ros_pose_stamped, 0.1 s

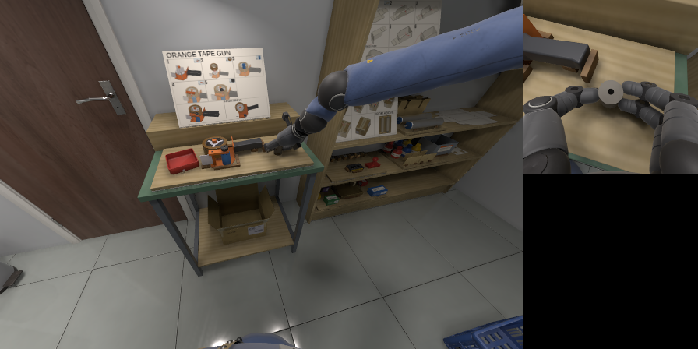R 784 -43 47, 60 33 -73, 48 -88 0, 29, tips 0 -28 159, 15 25 160, -15 23 160. Base. Camera 140 -1 451, 75 3 -66, 4 -100 0
pose: {position: {x: 0.7840, y: -0.0429, z: 0.0475}, orientation: {x: -0.902, y: -0.230, z: -0.354, w: 0.092}}
gripper: {position: 0.0290}
thumb: {thumb_x: 0.0000, thumb_y: -0.0275, thumb_z: 0.1586}
index: {index_x: 0.0152, index_y: 0.0250, index_z: 0.1598}
middle: {middle_x: -0.0152, middle_y: 0.0230, middle_z: 0.1602}
base: {forward: 0.0000, left: 0.0000, turn_left: 0.000}

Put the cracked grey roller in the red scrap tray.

pose: {position: {x: 0.7839, y: -0.0427, z: 0.0475}, orientation: {x: -0.902, y: -0.230, z: -0.355, w: 0.092}}
gripper: {position: 0.0118}
thumb: {thumb_x: 0.0000, thumb_y: -0.0213, thumb_z: 0.1555}
index: {index_x: 0.0152, index_y: 0.0191, index_z: 0.1573}
middle: {middle_x: -0.0152, middle_y: 0.0196, middle_z: 0.1580}
